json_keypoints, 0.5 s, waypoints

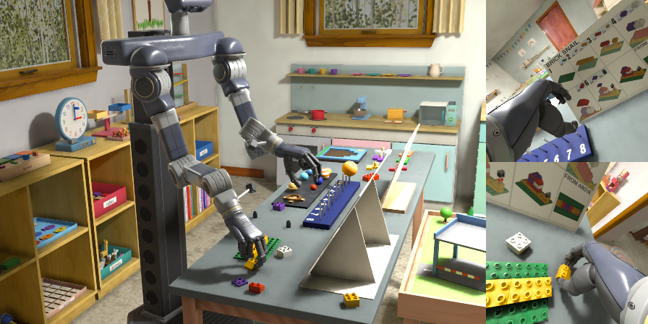R 534 -323 761, 2 5 -100, 97 -24 0, 26, tips 15 27 124, 24 67 126, 6 68 125, -10 40 60, -21 40 54. L 537 -22 912, 40 6 -92, -89 -21 -40, 46, tips 15 -16 124, 24 -77 126, 6 -77 125, -10 -41 66, -21 -39 60. Base. Camera 1348 -1513 1444, -56 79 -27, 82 57 -3
{"right": {"points": [532.1, -329.4, 881.3, 511.7, -317.8, 761.4, 556.6, -328.8, 761.6], "thumb": [14.8, 26.7, 124.4], "index": [23.6, 67.5, 125.6], "middle": [5.8, 68.3, 124.7], "ring": [-9.6, 40.2, 59.5], "little": [-21.1, 39.7, 54.1]}, "left": {"points": [489.5, -28.5, 1022.1, 507.9, -28.7, 899.1, 566.7, -15.0, 925.5], "thumb": [14.9, -16.2, 124.4], "index": [23.7, -76.9, 125.5], "middle": [5.8, -77.2, 125.1], "ring": [-9.9, -40.5, 66.2], "little": [-21.4, -39.1, 59.6]}, "base": [0.0, 0.0, 0.000]}

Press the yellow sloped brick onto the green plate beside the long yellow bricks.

{"right": {"points": [530.4, -330.5, 891.4, 518.2, -321.0, 771.4, 548.2, -329.0, 771.8], "thumb": [16.8, 45.7, 118.3], "index": [22.5, 56.5, 122.7], "middle": [5.7, 61.4, 122.7], "ring": [-10.5, 42.0, 56.1], "little": [-21.5, 41.8, 51.1]}, "left": {"points": [491.3, -18.6, 1022.6, 507.9, -21.0, 898.7, 570.6, -7.8, 926.6], "thumb": [14.9, -14.2, 124.4], "index": [23.7, -78.9, 125.5], "middle": [5.8, -79.2, 125.1], "little": [-20.9, -39.1, 59.0]}, "base": [0.1, 0.0, 0.000]}
